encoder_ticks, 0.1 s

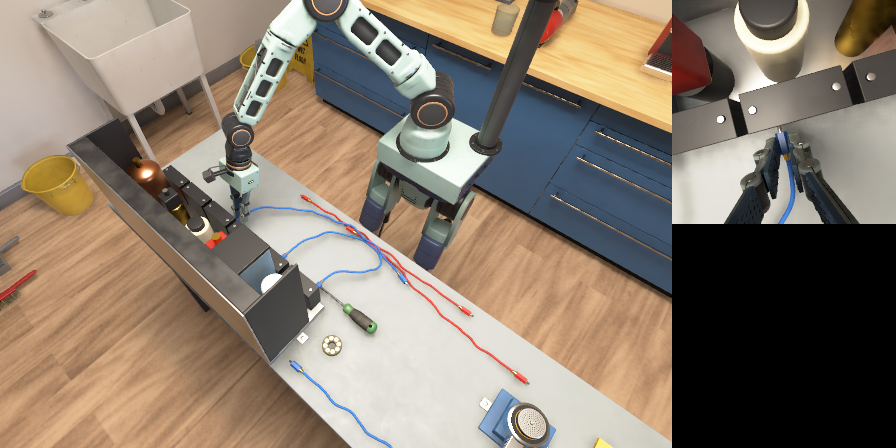R joints 56 42 24 105 -17 26 -24, 485 -296 70, 24 0 -97, -2 -100 0, 13. Torso joints 431. Base. Camera 791 365 976, -42 -39 -82, -66 75 -2
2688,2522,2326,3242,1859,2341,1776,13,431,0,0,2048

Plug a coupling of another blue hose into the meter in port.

2682,2527,2326,3234,1859,2330,1779,0,431,0,0,2048
